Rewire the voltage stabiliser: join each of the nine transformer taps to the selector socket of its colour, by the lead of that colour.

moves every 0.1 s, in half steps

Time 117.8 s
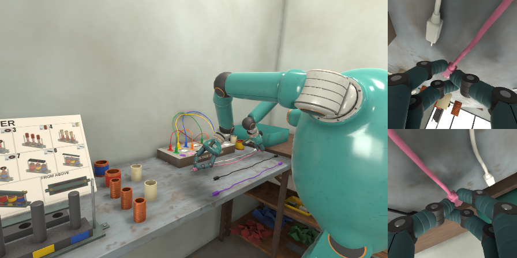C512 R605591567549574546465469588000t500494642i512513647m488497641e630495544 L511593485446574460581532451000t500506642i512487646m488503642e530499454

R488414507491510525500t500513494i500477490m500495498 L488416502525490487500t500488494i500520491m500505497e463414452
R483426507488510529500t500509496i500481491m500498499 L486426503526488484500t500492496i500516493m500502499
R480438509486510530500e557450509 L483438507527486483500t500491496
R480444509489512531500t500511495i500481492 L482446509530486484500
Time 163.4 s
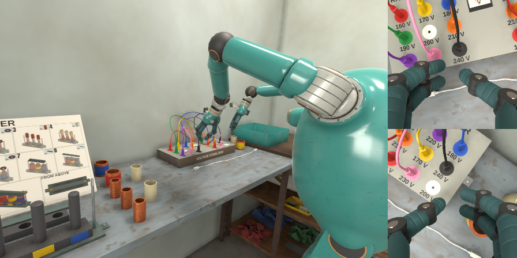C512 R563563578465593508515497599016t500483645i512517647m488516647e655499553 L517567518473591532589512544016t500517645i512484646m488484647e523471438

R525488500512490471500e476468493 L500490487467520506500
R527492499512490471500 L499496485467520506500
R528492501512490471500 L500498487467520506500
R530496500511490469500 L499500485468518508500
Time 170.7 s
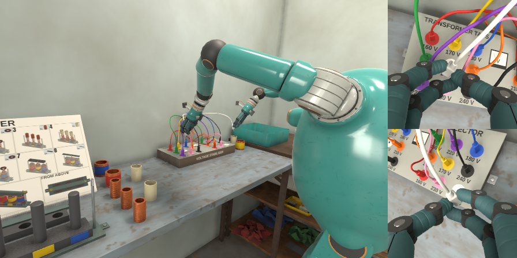C512 R563560572442581491530532590000t500492644i512512647m488499642e667500554 L496563525469586541559483579000t500507643i512486646m488501643e517478434

R474530485502512529500t500513493i500479490m500495497 L502530517531482511500
R481538490511506526500t500512495i500481491m500496498e515520499 L502538512528490515500
R485546492517502523500e508518498 L500546509525498516500
R490542494516500517500 L499544507518500513500t500486493i500516494m500506498
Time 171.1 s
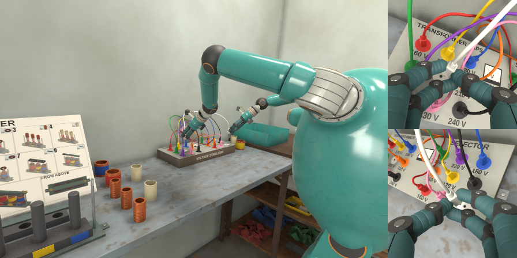C512 R558567570427568499529532590000t500492644i512512647m488499642e670505554 L496570528457572554555473579000t500507643i512486646m488501643e517483436

R495538496509500509500 L500536504511500508500t500483491i500519492m500508496
R499520498 L499518503t500480488i500522490m500511494
hold
Lt500486493i500518493m500506497
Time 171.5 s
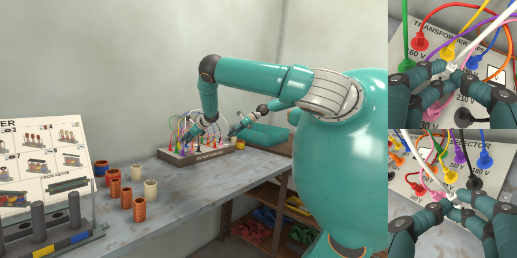C512 R557572569424565502528529591000t500492644i512512647m488499642e670507554 L496575529455568558556471578000t500506643i512486647m488502642e516488436

R500500500 Lt500489494i500516494m500504498
hold
Lt500488494
hold
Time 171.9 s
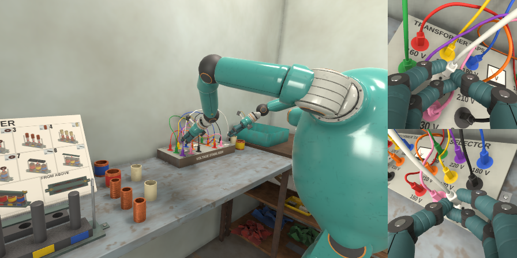C512 R557572569424565502528529591000t500492644i512512647m488499642e670507554 L496575529455568558556471578000t500506643i512486647m488501643e516489436

hold
hold
hold
R499506498499500498500 L499506498499504503500
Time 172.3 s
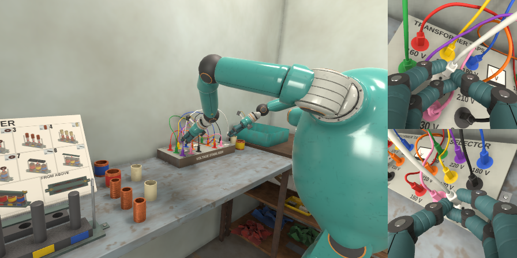C512 R557572569424565502528529591000t500492644i512512647m488499642e670507554 L496575529455568558556471578000t500506643i512486647m488501643e516489436

R499512498498502496500 L499512498497506506500
R499520498498502496500 L499520498497506506500
R499524498499502498500 L500522500e503510510
R501524497 L500520500e502510508
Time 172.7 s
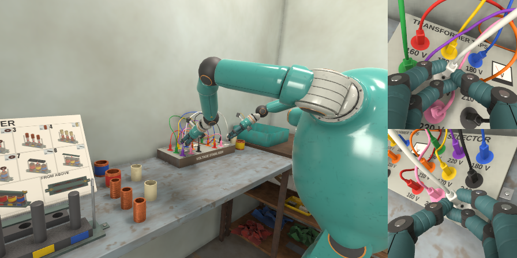C512 R557576569426567502529530591000t500492644i512512647m488499642e668508554 L496579528455568558560475576000t500506643i512486647m488501643e516490437

R500516500 L500516500
R498510501 L500512500t500484491i500519492m500507496
R500514500 L502516499t500481489i500522490m500510495
R500516500 L502518499t500478486i500524488m500513493
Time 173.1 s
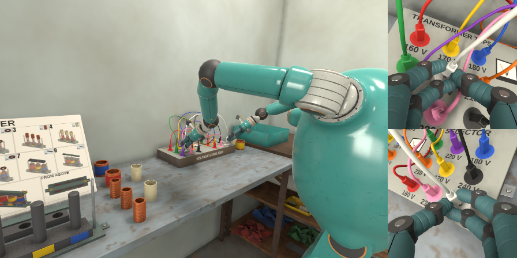C512 R557579569426567502530530591000t500492644i512512647m488499642e667510554 L496581529455568558560475576000t500506643i512486647m488502643e516493438

R500516500 L500518500500500500500t500475483i500527486m500515491
R500510500 L499514498t500472481i500530485m500516490
R500508500499500498500t500513494i500479490m500495498 Lt500472480i500531484m500517489
Rt500517491i500476488m500493496
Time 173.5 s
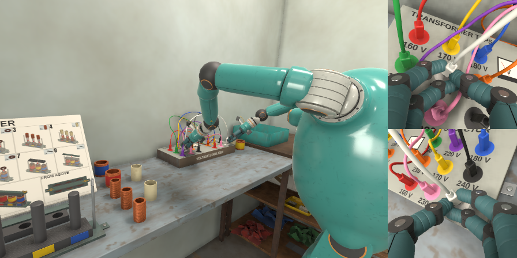C512 R557581569426567502530530591000t500492644i512512647m488499642e667511554 L496583529454567558560475576000t500505642i512486647m488504642e516494438

Rt500520489i500473486m500490494 Li500531483
Rt500523486i500471484m500488492
Rt500526484i500468482m500486491
Rt500528481i500466480m500484490
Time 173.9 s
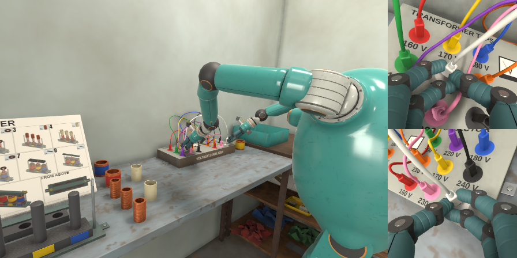C512 R557581569426567502530530591000t500493644i512512647m488497641e667511554 L496583529455568558560475576000t500504642i512486647m488504641e516494438

Ri500466479
R500510500 L499510498
R500518500i500465479 L499516498
R502526499 L499522498
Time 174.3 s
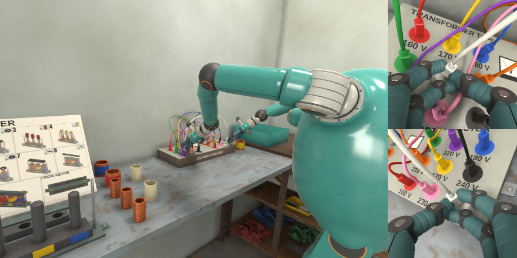C512 R557582569426567502530530591000t500494643i512512647m488495641e667512554 L496584529454567558560475576000t500504642i512486647m488504641e516495438

R500526500 L499528498
R500528500 L499530498
R500530500 L499532498
R500532500 L499534498
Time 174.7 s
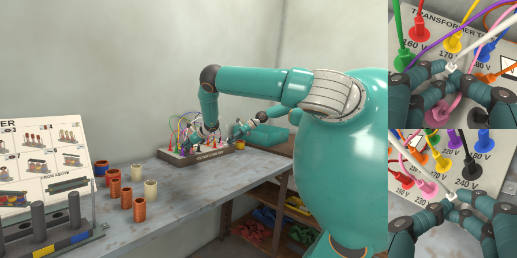C512 R557583569425566503529530591000t500494643i512512647m488495641e666514554 L496584529454566559561476576000t500504641i512486647m488505641e516497439

R500532500t500530479i500468483 L499534498
L499530498
hold
R503526501
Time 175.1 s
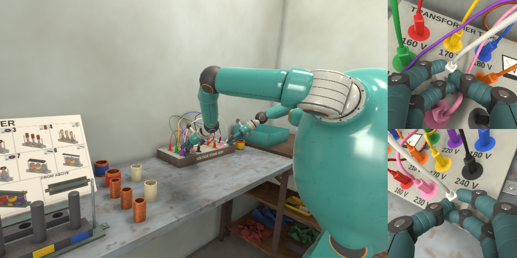C512 R556584569425566503529530591000t500494643i512512647m488495641e666514554 L496586529454566558561476576000t500504641i512486647m488505641e516498439

hold
hold
hold
hold
